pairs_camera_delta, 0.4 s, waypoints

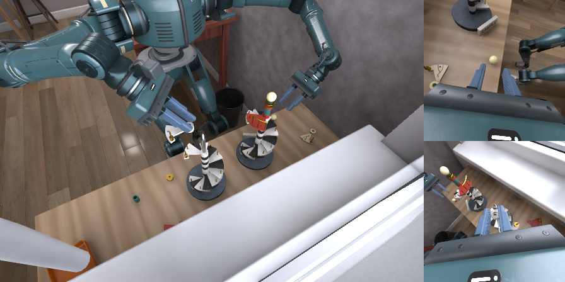R -54 -41 477, 71 51 49, -21 81 -55, 18. L 290 -145 836, -62 68 40, -47 -72 50, 37. Base. Camera 677, -1 -57 -82

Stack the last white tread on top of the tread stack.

R: position x=+28 y=+7 z=+0 rotation rx=-0.2 ry=-0.1 rz=+0.7 grip=-18 | L: position x=+0 y=+1 z=+0 rotation rx=+0.1 ry=+0.0 rz=-0.3 | base forward=+0 left=+0 turn_left=+0.0
